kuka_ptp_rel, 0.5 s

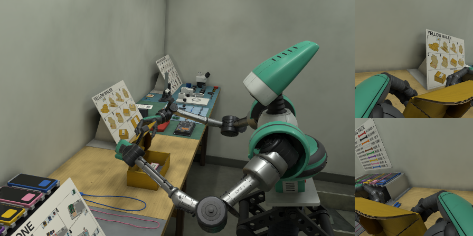R joints 56 40 -34 90 99 -51 17, 608 -76 954, -16 83 -53, 94 28 16, 29, tips 15 25 124, 24 69 126, 7 68 125, -10 40 66, -21 39 60. L joints 56 39 -33 90 96 -51 20, 610 71 953, -15 -84 -53, -95 27 -15, 31, tips 15 -23 125, 24 -68 125, 6 -68 125, -10 -40 66, -21 -39 60. Torso joints 178. Base. Camera 204 1251 1540, 18 -92 -33, -97 -22 6

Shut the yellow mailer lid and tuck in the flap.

R: PTP_REL {A1 -14.95, A2 0.28, A3 8.08, A4 9.41, A5 3.07, A6 10.60, A7 -23.57}
R: GRIP(26.2)
R: SET_index({index_x -0.8, index_y -1.0, index_z 0.2})
L: PTP_REL {A1 -14.75, A2 0.80, A3 7.33, A4 9.94, A5 2.55, A6 11.42, A7 -23.13}
L: GRIP(27.1)
L: SET_thumb({thumb_x 0.1, thumb_y -1.5, thumb_z -0.9})
